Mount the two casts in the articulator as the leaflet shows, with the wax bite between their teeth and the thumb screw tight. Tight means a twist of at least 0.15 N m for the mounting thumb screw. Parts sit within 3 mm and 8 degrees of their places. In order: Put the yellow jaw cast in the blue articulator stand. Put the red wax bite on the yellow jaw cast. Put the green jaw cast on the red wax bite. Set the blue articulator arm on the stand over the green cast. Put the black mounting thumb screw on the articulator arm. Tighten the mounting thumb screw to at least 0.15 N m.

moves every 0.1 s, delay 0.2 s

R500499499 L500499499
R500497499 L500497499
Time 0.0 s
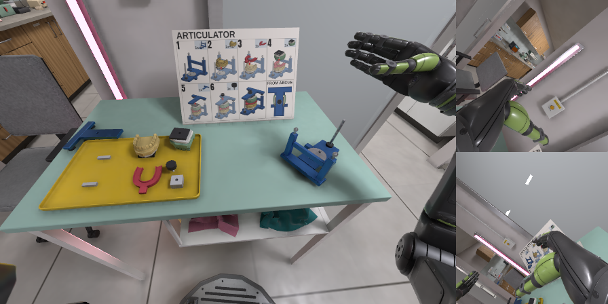C546 R563526340402491517518488598096t515488623i521606624m504606625r487607622l472604602e601601271 L428487355531501595595501469096t515512623i521394624m504394625r487393622l472396602e386543293

R500493499e500494500 L500493498e500494500
R500487498e500487499 L500486498e499487499
R500481498e500482499 L500480498e499481499
R500476499e501478501 L500476499e501478501
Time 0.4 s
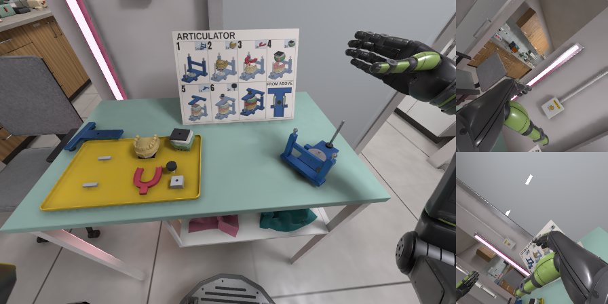C546 R563526340402491517518489598096t515488623i521606624m504606625r487607622l472604602e601602271 L428487355531502595595501469096t515512623i521394624m504394625r487393622l472396602e386543294

R500473499e502475503 L500474499e502477502
R500475499e501477502 L500475498e501478501
R500478498e500479500 L500478498e500480500
R500479498e499480500 L500478498e500480500
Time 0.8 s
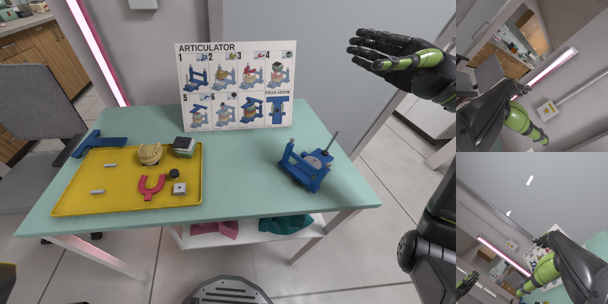C546 R563525339402491517518489598096t515488623i521606624m504606625r487607622l472604602e602601272 L428486355531502595595501469096t515512623i521394624m504394625r487393622l472396602e387543294

R500478499e500479500 L500478499e500480500
R500478499e500479500 L500478499e500480500
R500478499e500479500 L500479499e500480500
R500478499e499480500 L500478498e500480500
